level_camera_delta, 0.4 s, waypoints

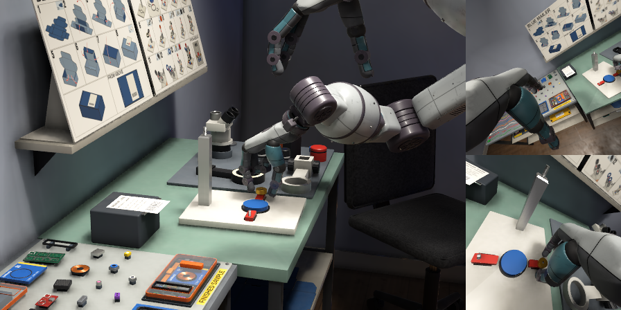R 76 615 1734, 0 100 -1, -82 0 57, 22, tips 21 29 153, 22 88 155, 9 55 83. L 151 236 1269, 0 100 0, 98 0 -22, 119, tips 22 14 152, 30 -130 154, 6 -130 154. Base. Camera 662, 0 30 96, 100 -1 0

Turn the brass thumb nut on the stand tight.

R500500500500500500512t501492500i499508500m499499508
